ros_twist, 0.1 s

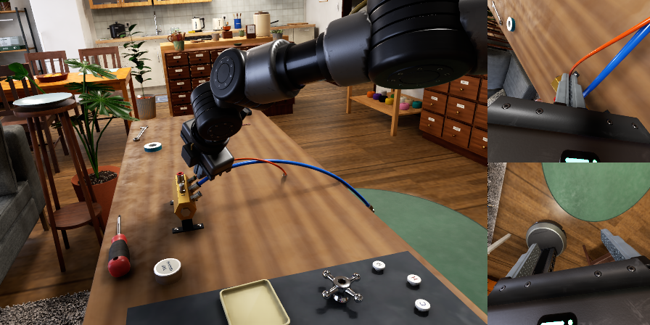R 431 -417 298, 0 0 -100, 0 -100 0, 110. L 819 309 79, 55 -36 -75, -74 21 -64, 3. Camera 356 834 379, 52 -77 -38, -84 -54 -6

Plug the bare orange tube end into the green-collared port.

right_twist: {linear: {x: 0.000, y: 0.000, z: 0.000}, angular: {x: 0.00, y: 0.00, z: 0.00}}
right_gripper: {position: 0.110}
left_twist: {linear: {x: 0.000, y: 0.000, z: 0.000}, angular: {x: 0.00, y: 0.00, z: 0.00}}
left_gripper: {position: 0.000}
